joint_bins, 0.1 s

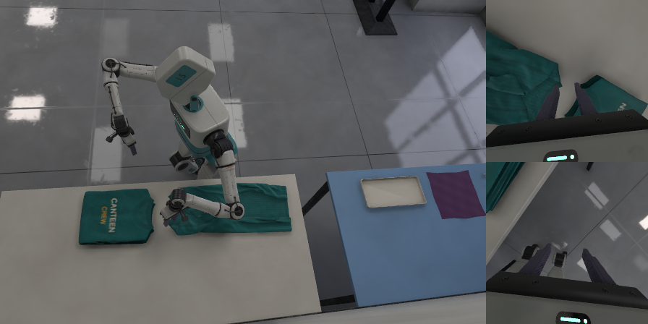R joints 102 35 -103 112 97 -81 69, 402 -121 896, 0 -1 -100, 12 -99 1, 80. L joints 24 59 -7 125 -116 110 131, 414 365 912, 27 3 -96, 96 12 27, 39. Torso joints 325. Base. Camera 526 837 2587, -33 -30 -90, -83 54 12

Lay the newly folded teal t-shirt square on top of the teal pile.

128 128 128 128 128 128 128 159 127 128 129 128 128 128 130 79 128 134 128 140
